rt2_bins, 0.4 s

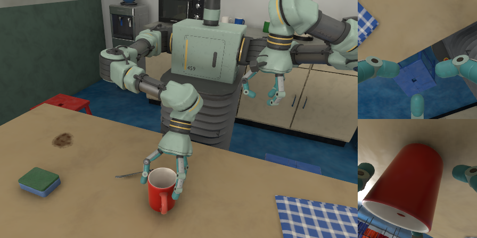R 605 66 803, 51 2 -86, -15 99 -7, 107, tips 0 -67 146, 51 27 147, -51 29 147. L 368 262 1002, 0 0 -100, 0 -100 0, 49, tips 0 32 134, 28 -16 133, -28 -16 133. Camera 1044 238 1301, -81 -28 -52, -35 93 5

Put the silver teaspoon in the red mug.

0 128 128 133 128 128 128 58 128 130 128 129 129 128 126 129 128 128 128 128 128 128 128 167 128 128 128 128 128 128 128 128 128
